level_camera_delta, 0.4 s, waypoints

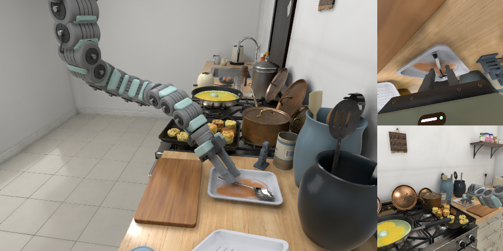R 145 471 605, 59 70 -41, 58 0 82, 32. Base. Camera 503, 0 43 90, 100 0 0

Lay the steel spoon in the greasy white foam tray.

R489440507499500500540 B500500500
